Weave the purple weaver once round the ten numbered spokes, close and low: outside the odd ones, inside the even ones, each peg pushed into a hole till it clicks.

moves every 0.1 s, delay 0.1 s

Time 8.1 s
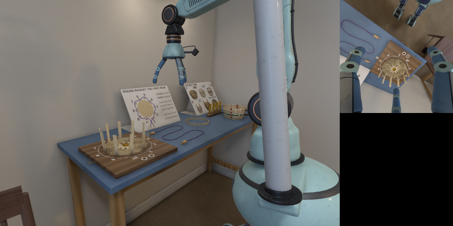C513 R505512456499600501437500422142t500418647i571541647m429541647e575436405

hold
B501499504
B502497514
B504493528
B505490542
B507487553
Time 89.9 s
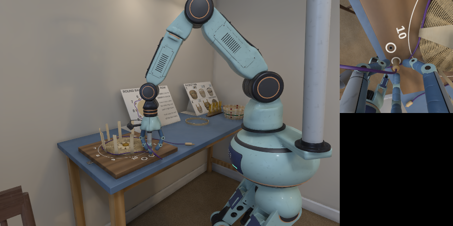C513 R481585444500600500501500600033t500476647i521512647m479512646e527449441

R500491500500466500500
R500490500500465500500
R500486500500468500500
R500481500499472499500
R500477500499475499500
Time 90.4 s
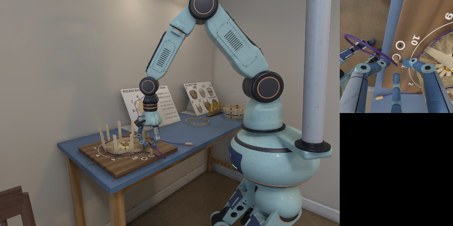C513 R481577444500600500439500579033t500476647i521512647m479512646e532445441

R500474500500478500500
R500478500500483500500
R500484500500488500500
R500492500500494500500
hold
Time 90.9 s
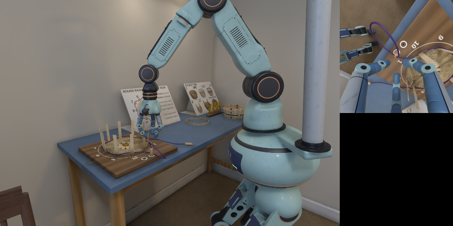C513 R481567444500600500419500558033t500476647i521512647m479512646e539440441

R500500500
hold
Rt500504500i497498500m502498500
R500502500500506500500t500503499i496498499m503498499
R499504500500513500500t500503500i498499500m501499500
R499507500500523499500t500503499i497498499m503498499
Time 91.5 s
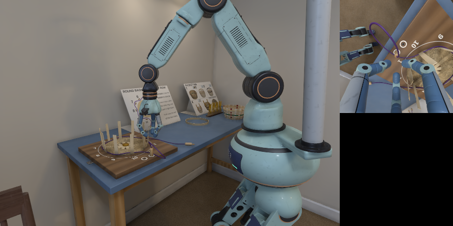C513 R480568444500600500425500566027t500479646i518511646m481511646e538440441

R500510501500530499500t500501500i500499500m501500500
R500515501501526500500t500502499i496498499m503498499
R500519500501517500500t500499501i500500501m500500501
R500521500500509500500
R500521500
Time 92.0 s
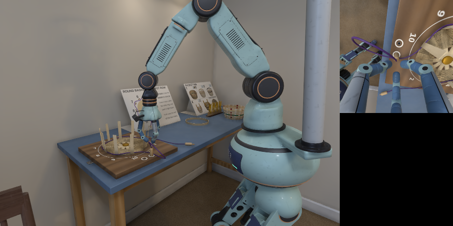C513 R480575444501600500455500589023t500480646i517510646m483510646e534443441

R501520500
R500518500
R500515500
R500511500
R500505500
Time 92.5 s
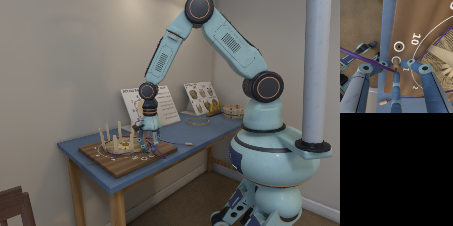C513 R480585444501600500456500590025t500479647i517510647m482510647e527449442

R500501500
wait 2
Rt500506500i495497500m505497500
hold
Rt500506500i495497500m505497500
Rt500502499i494497499m505497499
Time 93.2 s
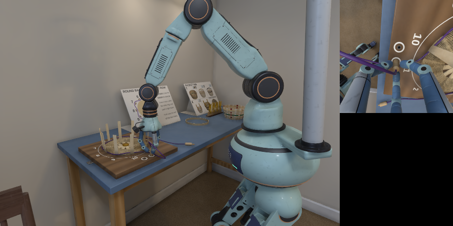C513 R480586444500600500456500590018t500483647i514508647m485509647e527450442

Rt500501499i499499499m505497500
Rm505497500
Rt500504499i495497498m502499499
Rt500508497i490494495m507496495
Rt500510496i487493494m509495494
hold
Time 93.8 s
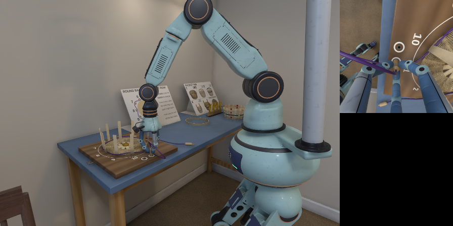C513 R480586444500600500456500590011t500485647i512507647m489506646e527450442

Ri489494494
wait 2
R500501500500490500500
R500501500500479500500
R500501500499469500500
R500501500499464500500i491492495
R500501500500465500500m510495494
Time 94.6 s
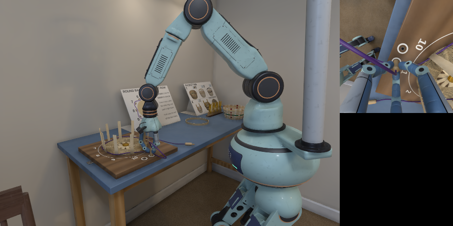C513 R480586444500600500432501574011t500485647i511508647m489506647e526450442

R501501500500472500500t500510495i490490494m512495493
R501501500500484500500t500511494i488489492m513495492
Rt500512494i488488492m513495492
hold
Rt500511495i488487492m513496493
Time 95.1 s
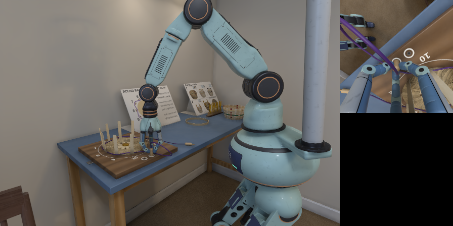C513 R480586444500600500408500540010t500486646i510508647m489505646e526450441

hold
Rt500507497i493492496m508497496
R500500501t500501499i499499499m501499499
Rt500498500i501501500m498501500
Rt500496500i503502500m497502500
R500500500t500493500i508504500m493504500
Rt500489500i513505500m490507501
Rt500492500i510503500
Rt500496500i505501500
